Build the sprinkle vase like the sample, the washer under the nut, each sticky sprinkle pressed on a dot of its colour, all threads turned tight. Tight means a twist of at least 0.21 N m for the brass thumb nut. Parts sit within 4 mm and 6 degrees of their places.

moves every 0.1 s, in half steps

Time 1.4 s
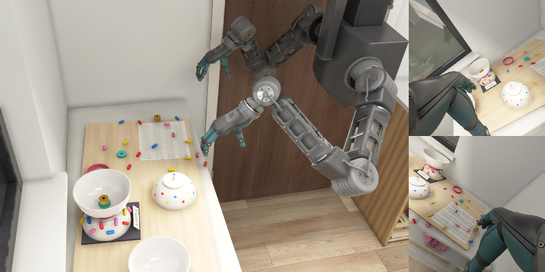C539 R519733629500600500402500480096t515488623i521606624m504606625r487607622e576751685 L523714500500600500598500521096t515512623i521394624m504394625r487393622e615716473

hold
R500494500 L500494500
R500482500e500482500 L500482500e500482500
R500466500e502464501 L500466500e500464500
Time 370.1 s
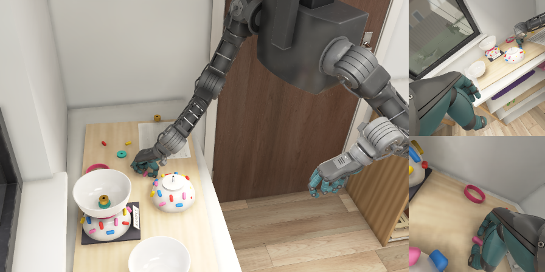C539 R456796550498600501406498533011t517528606i518565607m506543574r490540567e517740626 L593719463500600500598500521040t515481625i523426625m506426625r490460566e679715513

R502504501
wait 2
R500502500t500505500i500496500
R501502498
R501500498i500496500
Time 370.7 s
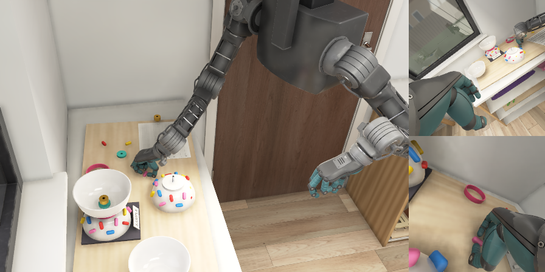C539 R456796550498600501406498533006t517531606i518563607m506543574r490540567e516739626 L593719463500600500598500521040t515481625i523426625m506426625r490460566e679715513

R503498499i500496500
R500496500t500501500i500496500
R500496500t500498500i500499500
R500494500t500501499i500497499m500500499r500500499
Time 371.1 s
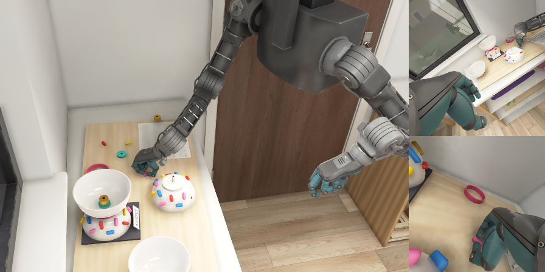C539 R456795550498600501406498533003t517533606i518559608m506543574r490540567e516739626 L593719463500600500598500521040t515481625i523426625m506426625r490460566e679715513

Rt500503500i500498500m500501500
R500496500t500501499i500498499
R500494500t500502501i500499501m500500501
R500490500t500501500i500498500m500499500
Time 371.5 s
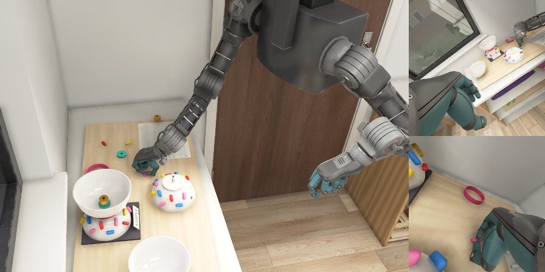C539 R456794550498600501406498533001t517535606i518558607m506544574r490540566e516739626 L593719463500600500598500521040t515481625i523426625m506426625r490460566e679715513

R500490500t501504498i501496498m500500497r500501498
R500492500t500500499i500499499m500501500r500500501
Rt500500501i500501501m500500501r500500501
Rm500500502
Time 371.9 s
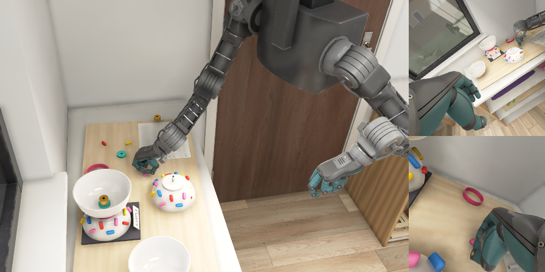C539 R456793550498600501406498533000t518536606i519557608m506543574r490540566e516739626 L593719463500600500598500521040t515481625i523426625m506426625r490460566e679715513

Ri500501501
Rt500494500i499507500
R500496500t500492502i499508500
R503490502
R514478515t500497500
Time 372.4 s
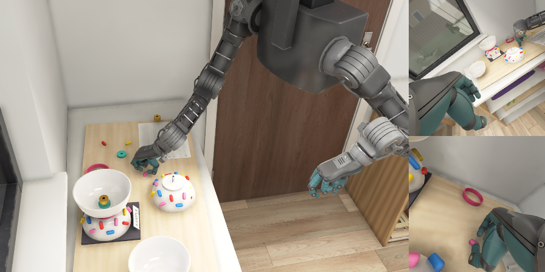C539 R457792550498600501406498533009t518529608i518564608m506544574r490540566e516739627 L593719463500600500598500521040t515481625i523426625m506426625r490460566e679715513

R525470527499502502500
R520478521
hold
hold
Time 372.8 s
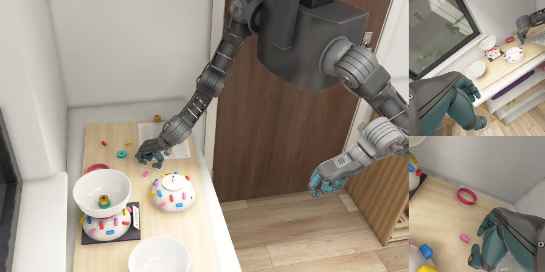C539 R460787554498600501406497534010t518529607i518565608m506544574r490540566e518741631 L593719463500600500598500521040t515481625i523426625m506426625r490460566e679715513

hold
R502490501
R503482499499500497500e491498503
R501498498
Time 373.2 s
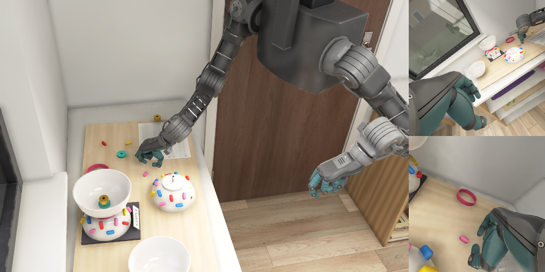C539 R461786554498600501406498534010t518529607i518565608m506544574r490540566e517740631 L593719463500600500598500521040t515481625i523426625m506426625r490460566e679715513

R500520500
R502522501
hold
hold
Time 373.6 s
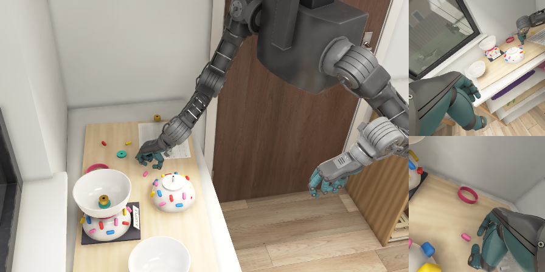C539 R461789554499600501406499534010t518529607i518565608m506544574r490540566e517740631 L593719463500600500598500521040t515481625i523426625m506426625r490460566e679715513

hold
R488512489
R476524481502500501500
R479526481
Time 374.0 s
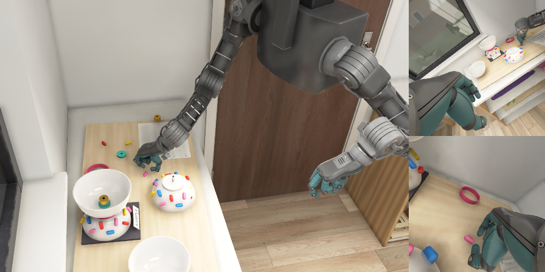C539 R459790552499600501406499534010t518529607i518565608m506544574r490540566e516740628 L593719463500600500598500521040t515481625i523426625m506426625r490460566e679715513

R488526489499500502500
R495522497
R500514500
R500506500
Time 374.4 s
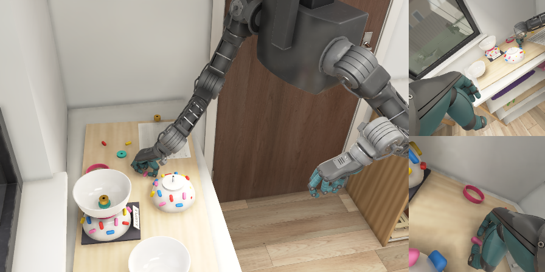C539 R456795550498600501406498534010t518529607i518565608m506544574r490540566e516739626 L593719463500600500598500521040t515481625i523426625m506426625r490460566e679715513

R500504500
hold
R500502500
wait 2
Rt500505500i500495500
R498502499
